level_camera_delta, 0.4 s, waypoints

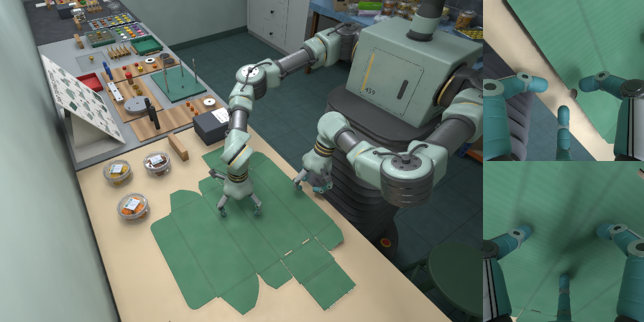R -22 789 562, 0 100 0, 85 0 53, 101, tips 0 -56 146, 51 28 145, -52 32 146. L 200 763 618, -23 96 -13, -81 -26 -52, 45, tips 0 31 133, 26 -16 133, -27 -15 133. Base. Camera 805, -1 72 70, 100 2 0

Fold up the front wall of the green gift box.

R502519503501501499499t500500501i497500502m501497501 L532530420494499507500t500501501i500501500m500501500 B501500500
